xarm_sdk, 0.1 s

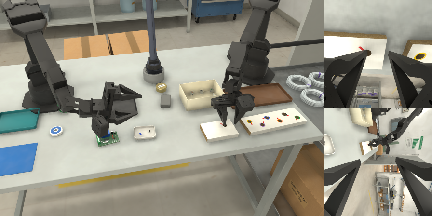R 400 -126 1030, -8 97 -24, 4 25 97, 66. L 388 219 878, 24 0 -97, -3 100 -1, 40. Camera 1032 -176 1562, -74 15 -65, 20 98 0
right.set_servo_cartesian([399.8, -126.1, 1029.8, 104.1, -3.4, -176.2])
right.set_gripper_position(850)
left.set_servo_cartesian([388.2, 219.3, 877.9, -179.5, 13.8, -178.3])
left.set_gripper_position(509)

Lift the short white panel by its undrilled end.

right.set_servo_cartesian([399.8, -126.1, 1029.9, 104.2, -3.4, -176.1])
left.set_servo_cartesian([383.7, 219.8, 875.3, -179.7, 12.1, -178.5])
left.set_gripper_position(510)
